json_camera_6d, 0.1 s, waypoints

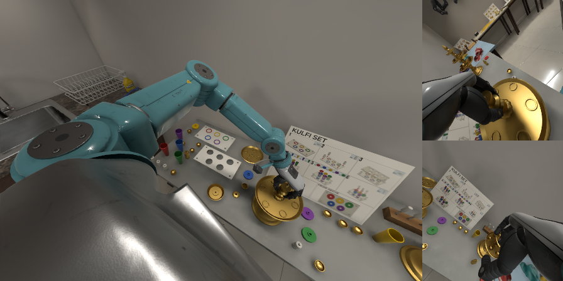R 516 254 151, 0 68 73, 59 -59 55, 34, tips 15 13 110, 15 81 111, 6 43 75. L 265 189 524, 0 68 74, -81 -43 40, 20, tips 15 -29 124, 24 -63 125, 6 -65 125. Base. Head 48 47. Camera 696, 0 -68 -73
{"right": {"position": [0.516, 0.254, 0.151], "rotation": [-0.809, -0.431, 0.400, 0.588, -0.592, 0.551], "gripper": 0.034, "thumb": [0.015, 0.013, 0.110], "index": [0.015, 0.081, 0.111], "middle": [0.006, 0.043, 0.075]}, "left": {"position": [0.265, 0.189, 0.524], "rotation": [-0.589, 0.596, -0.546, -0.808, -0.433, 0.399], "gripper": 0.020, "thumb": [0.015, -0.029, 0.124], "index": [0.024, -0.063, 0.125], "middle": [0.006, -0.065, 0.125]}, "base": [0.000, 0.000, 0.000], "head": [0.831, 0.820]}

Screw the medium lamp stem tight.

{"right": {"position": [0.515, 0.254, 0.151], "rotation": [-0.809, -0.431, 0.400, 0.588, -0.592, 0.551], "gripper": 0.035, "thumb": [0.015, 0.012, 0.110], "index": [0.015, 0.081, 0.112], "middle": [0.006, 0.043, 0.075]}, "left": {"position": [0.264, 0.189, 0.524], "rotation": [-0.684, 0.537, -0.493, -0.729, -0.503, 0.464], "gripper": 0.005, "thumb": [0.016, -0.044, 0.119], "index": [0.023, -0.057, 0.123], "middle": [0.006, -0.058, 0.122]}, "base": [0.000, 0.000, 0.000], "head": [0.822, 0.823]}
